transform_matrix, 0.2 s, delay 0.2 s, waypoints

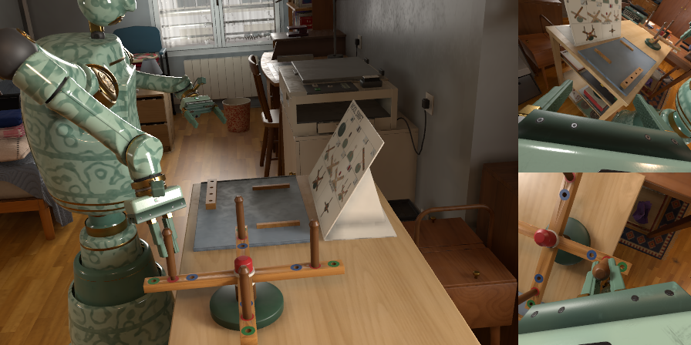R 229 -561 941, 17 -29 -94, -86 -50 0, 16. L 355 307 947, 41 -78 -47, -85 -51 11, 110. Base. Camera 320 -1533 1486, 10 92 -38, 99 -13 -6
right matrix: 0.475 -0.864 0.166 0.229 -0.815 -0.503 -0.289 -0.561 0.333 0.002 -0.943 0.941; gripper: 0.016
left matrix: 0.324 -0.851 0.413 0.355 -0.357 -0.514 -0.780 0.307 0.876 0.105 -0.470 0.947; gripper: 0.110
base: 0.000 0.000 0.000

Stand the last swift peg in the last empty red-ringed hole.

right matrix: 0.482 -0.859 0.175 0.229 -0.808 -0.513 -0.291 -0.561 0.339 -0.001 -0.941 0.939; gripper: 0.000
left matrix: 0.323 -0.851 0.414 0.356 -0.357 -0.514 -0.780 0.307 0.876 0.105 -0.470 0.947
